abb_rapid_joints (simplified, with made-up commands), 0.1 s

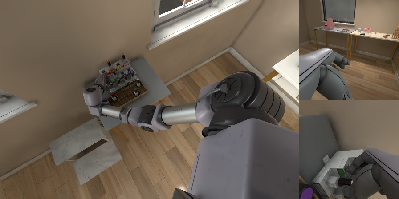R joints 28 -4 47 -58 -70 41, 561 -375 881, -34 -53 -78, 83 -56 2, 14, tips 14 32 124, 22 60 126, 5 60 125, -12 43 55, -28 40 51. L joints 4 5 105 -40 -75 103, 514 413 1033, 63 9 -77, 4 -100 -9, 96, tips 15 12 123, 26 -105 124, 5 -106 125, -16 -106 122, -40 -102 103. Torso joints 645. Base. Camera 181 -55 1654, 14 -37 -92, -94 -35 0
T_ROB_R: MoveAbsJ [28.3,-3.5,46.7,-58.2,-69.9,41.4], v10, fine, tool0;
T_ROB_R: g_MoveTo 13.9;
T_ROB_R: Set_thumb [14.0,31.5,123.9];
T_ROB_R: Set_index [21.6,60.5,125.6];
T_ROB_R: Set_middle [5.0,60.4,125.2];
T_ROB_R: Set_ring [-11.8,42.5,55.3];
T_ROB_R: Set_little [-27.7,40.0,50.5];
T_ROB_L: MoveAbsJ [4.3,4.7,105.2,-40.1,-75.3,103.2], v10, fine, tool0;
T_ROB_L: g_MoveTo 96.0;
T_ROB_L: Set_thumb [15.0,12.0,123.1];
T_ROB_L: Set_index [25.9,-105.4,124.4];
T_ROB_L: Set_middle [5.0,-106.2,125.3];
T_ROB_L: Set_ring [-16.1,-106.4,121.7];
T_ROB_L: Set_little [-39.7,-102.0,103.2];
Set_torso [645.3];
Set_base [0.0,0.0,0.0];

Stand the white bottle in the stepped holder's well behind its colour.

T_ROB_R: MoveAbsJ [27.7,-3.8,51.4,-57.2,-72.4,38.0], v200, fine, tool0;
T_ROB_R: g_MoveTo 27.4;
T_ROB_R: Set_thumb [15.0,24.7,124.1];
T_ROB_R: Set_index [22.6,68.1,125.6];
T_ROB_R: Set_middle [5.0,67.1,125.1];
T_ROB_R: Set_ring [-11.7,40.5,60.3];
T_ROB_R: Set_little [-27.7,39.0,54.0];
